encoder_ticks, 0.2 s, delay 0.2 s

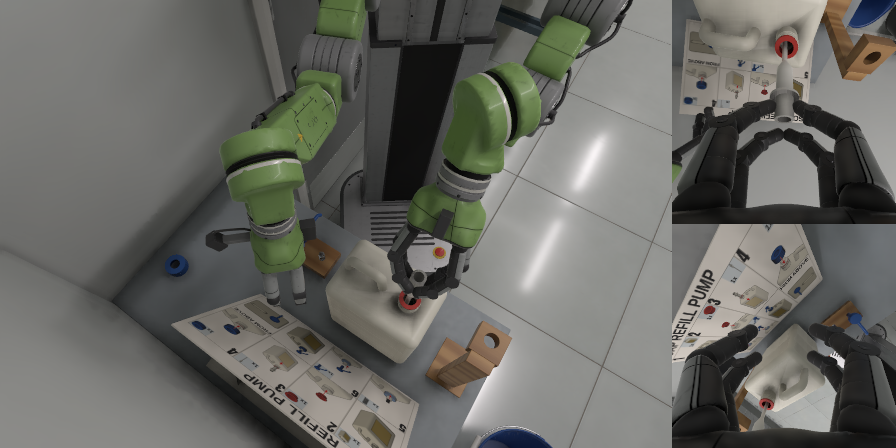R joints 14 -26 87 60 121 146 -83, 483 -300 1040, 16 -5 -99, -97 -18 -15, 56, tips 19 -36 146, 18 36 147, -18 36 146, -18 -36 147. L joints -38 2 45 91 127 129 51, 514 -105 1097, 51 -26 -82, 46 89 0, 16, tips 18 16 147, 18 -16 147, -18 -7 144, -18 7 144. Torso joints 775. Base. Camera 689 -198 1657, -43 -3 -90, 1 100 -4
2208,1755,3037,2736,3429,3705,1105,56,19,-36,146,18,36,147,-18,36,146,-18,-36,147,1619,2068,2559,3083,3498,3520,2623,16,18,16,147,18,-16,147,-18,-7,144,-18,7,144,775,0,0,2048

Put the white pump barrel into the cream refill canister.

2208,1756,3037,2735,3429,3705,1106,56,19,-35,147,18,36,146,-18,36,147,-18,-35,147,1619,2046,2482,3115,3565,3412,2696,2,18,10,144,18,-5,143,-18,-5,143,-18,5,143,775,0,0,2048
